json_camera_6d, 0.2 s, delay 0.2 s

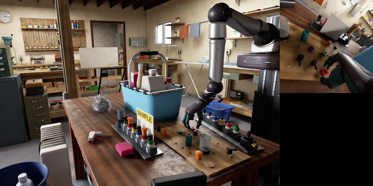R 281 178 992, 3 97 23, -100 5 -8, 32, tips 15 23 125, 24 70 125, 6 70 126, -10 40 66, -21 40 59. Base. Camera 435, -3 -97 -22
{"arm": {"position": [0.281, 0.178, 0.992], "rotation": [0.091, 0.223, -0.970, -0.995, 0.050, -0.082], "gripper": 0.032, "thumb": [0.015, 0.023, 0.125], "index": [0.024, 0.070, 0.125], "middle": [0.006, 0.070, 0.126], "ring": [-0.010, 0.040, 0.066], "little": [-0.021, 0.040, 0.059]}, "base": [0.000, 0.000, 0.000]}

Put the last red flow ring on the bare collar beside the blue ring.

{"arm": {"position": [0.280, 0.182, 0.993], "rotation": [0.091, 0.223, -0.971, -0.995, 0.049, -0.082], "gripper": 0.021, "thumb": [0.015, 0.029, 0.125], "index": [0.024, 0.065, 0.125], "middle": [0.006, 0.064, 0.126], "ring": [-0.010, 0.040, 0.065], "little": [-0.022, 0.040, 0.058]}, "base": [0.000, 0.000, 0.000]}
